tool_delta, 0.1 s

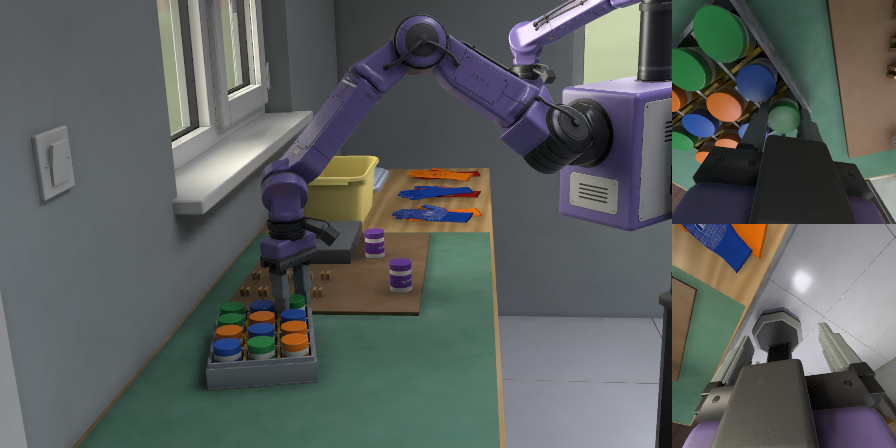R 448 363 2032, 0 100 0, 83 0 56, 94. L -104 538 1388, 1 100 1, 65 -1 76, 42. Base. Camera 604, -1 28 96, 100 5 0

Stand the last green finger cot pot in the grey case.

R500501500 L500500508500500500515 B500500500
